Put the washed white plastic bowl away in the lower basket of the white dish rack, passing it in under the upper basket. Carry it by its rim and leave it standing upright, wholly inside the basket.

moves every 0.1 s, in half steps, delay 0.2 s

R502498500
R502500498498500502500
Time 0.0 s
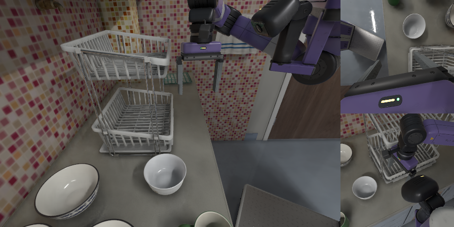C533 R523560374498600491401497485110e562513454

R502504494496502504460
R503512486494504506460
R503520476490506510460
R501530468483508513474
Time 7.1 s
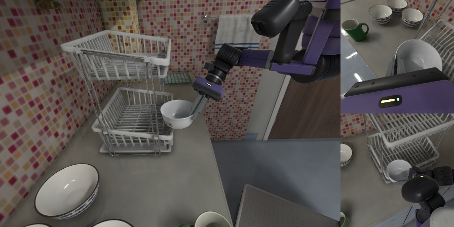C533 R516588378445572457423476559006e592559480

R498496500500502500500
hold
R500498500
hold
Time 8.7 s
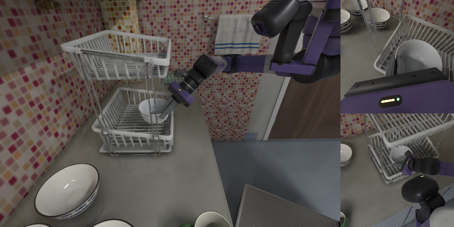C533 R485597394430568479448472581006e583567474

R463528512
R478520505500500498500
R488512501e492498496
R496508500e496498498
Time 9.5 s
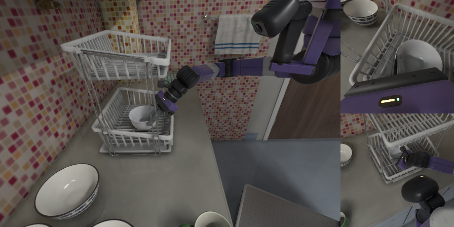C533 R471608398432571482451475583006e578570470

R502498500500500500530
hold
hold
hold
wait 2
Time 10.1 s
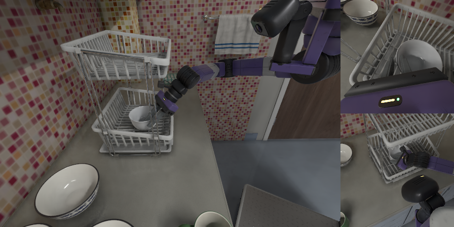C533 R471608398432571482451475583033e578571470

R504494500
R510490502
R522482507500500502500
R536472512
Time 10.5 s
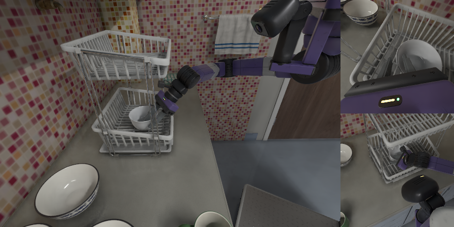C533 R472608398432571482451475583036e578570470

R549464516500500502500
R563460517500500502500
R575460515
R583460516
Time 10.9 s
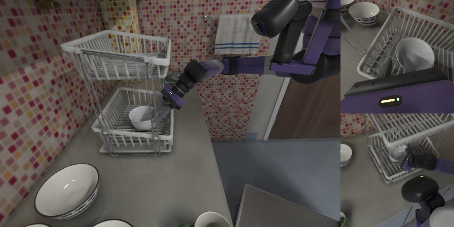C533 R481602401431570482452474583036e584569474

R587464514500500498500
R588466512
R580470510
R566476509500500496500
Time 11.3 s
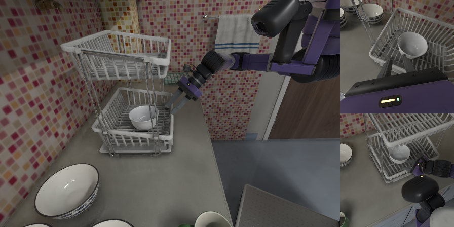C533 R499594405431570482452474584036e597566481

R548482506e535478514
R530490503
R516494501
R508496500
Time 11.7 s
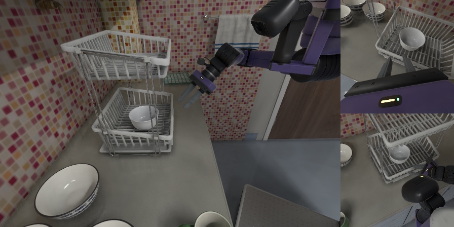C533 R512589407432571482452474584036e609561485

R502496500
hold
hold
hold
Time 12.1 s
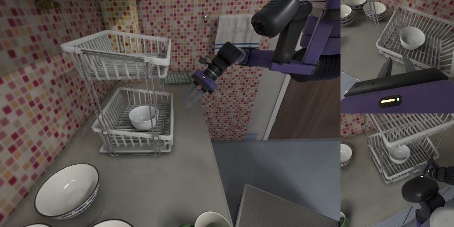C533 R513589407432571482451475584036e609561485

hold
R500498498
R500498496
hold
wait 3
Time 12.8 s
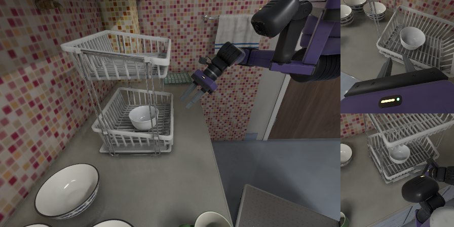C533 R513589406432571482451475584036e609561485

hold
hold
hold
hold
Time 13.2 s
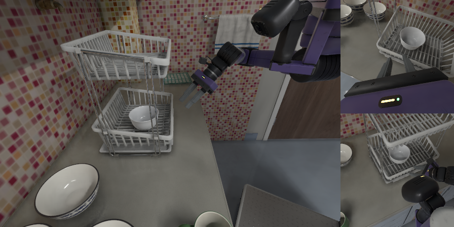C533 R513589406432571482451475584036e609561485

hold
hold
hold
hold
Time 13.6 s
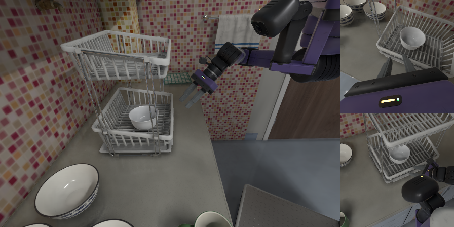C533 R513589406432571482451475584036e609561485

done
